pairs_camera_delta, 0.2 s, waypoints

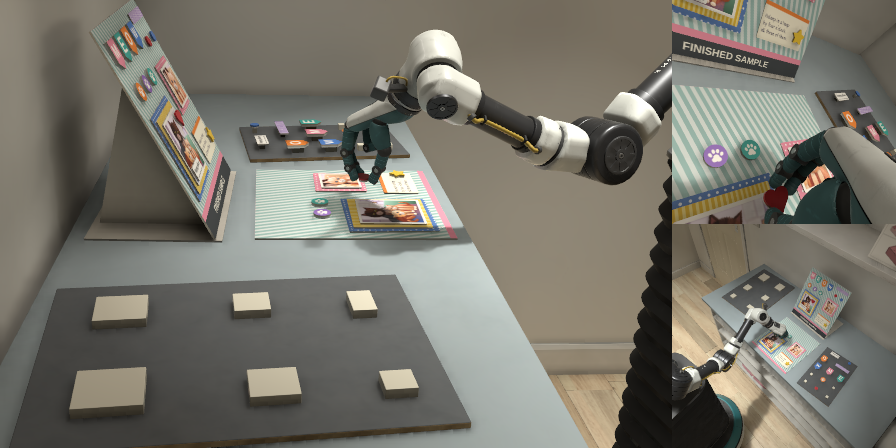R 48 -80 1329, -3 92 39, -76 -28 59, 18, tips 15 32 124, 24 63 126, 6 66 125, -10 42 58, -22 42 52. Base. Camera 506, 4 -92 -39

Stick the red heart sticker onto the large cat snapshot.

position x=-1 y=+21 z=+10 rotation rx=-0.4 ry=-0.1 rz=+0.2 grip=-15 thumb thumb_x=+0 thumb_y=+4 thumb_z=-1 index index_x=+0 index_y=-2 index_z=-1 middle middle_x=+0 middle_y=-2 middle_z=+0 little little_x=+0 little_y=+0 little_z=+0 | base forward=+0 left=+0 turn_left=+0.0
